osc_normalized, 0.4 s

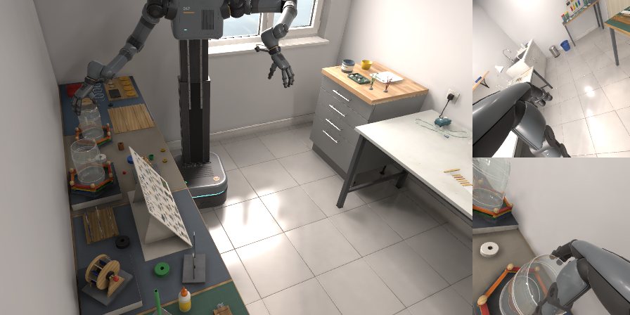R 307 -641 209, 0 0 -100, 58 -82 0, 96, tips 17 -13 122, 29 103 124, 6 101 124, -17 94 121. L 544 340 420, 0 1 -100, -87 -50 0, 96, tips 17 13 122, 29 -106 123, 6 -107 125, -18 -107 121. Base. Camera 2043 -312 1143, -76 23 -61, 25 97 6

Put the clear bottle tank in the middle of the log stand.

[0.000, 0.000, 0.000, 0.000, 0.000, 0.000, -1.00, -0.001, -0.053, -0.016, -0.003, 0.024, -0.007, 0.000, 0.033, -0.001, 0.000, 0.000, 0.000, 0.000, 0.000, 0.000, 0.000, 0.000, 0.000, -1.00, 0.000, 0.000, 0.000, 0.000, 0.000, 0.000, 0.000, 0.000, 0.000, 0.000, 0.000, 0.000, 0.000, 0.000, 0.000]
